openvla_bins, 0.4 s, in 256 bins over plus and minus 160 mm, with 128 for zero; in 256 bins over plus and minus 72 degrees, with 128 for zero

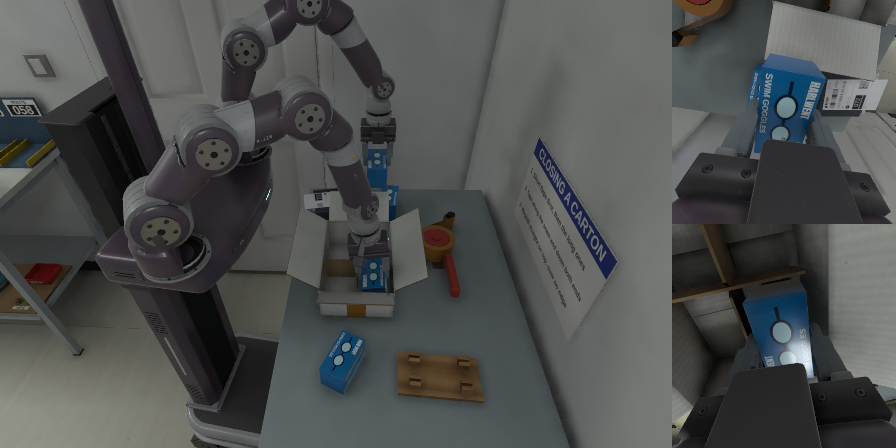R 95 122 1019, 18 75 64, 98 -10 -16, 57. L 119 -185 1162, 4 75 66, -100 -2 8, 57. Base. Camera 868, -4 -75 -66

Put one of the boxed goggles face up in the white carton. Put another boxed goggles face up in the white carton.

128 134 133 128 128 128 143 128 128 128 128 128 128 143 128 128 128
